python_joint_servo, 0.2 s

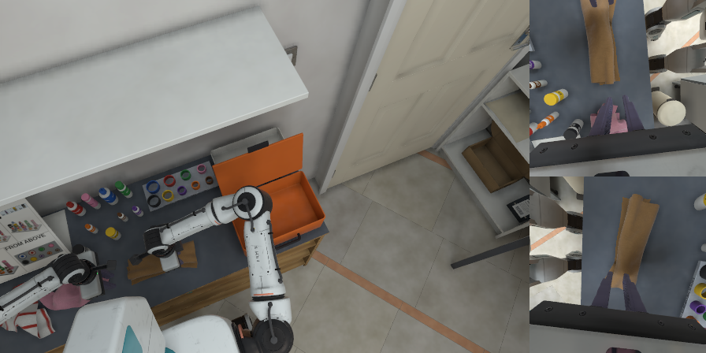R joints 100 17 -114 105 94 -68 -3, 389 -36 72, 0 0 -100, 100 -2 0, 24. L joints 103 46 -112 118 92 -75 -21, 391 184 107, 0 0 -100, -100 1 0, 24. Torso joints 353. Base. Camera 63 -234 1281, 38 -15 -91, -38 -93 -1
right.servo_j([1.749, 0.289, -1.981, 1.838, 1.647, -1.182, -0.054])
right.gripper.move(0.024)
left.servo_j([1.796, 0.804, -1.946, 2.063, 1.613, -1.309, -0.360])
left.gripper.move(0.024)
torso.move(0.353)
base.move(0.000, 0.000, 0.000)

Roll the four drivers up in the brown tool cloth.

right.servo_j([1.743, 0.304, -2.001, 1.880, 1.608, -1.166, -0.018])
left.servo_j([1.738, 0.719, -1.956, 2.072, 1.534, -1.261, -0.247])
left.gripper.move(0.021)
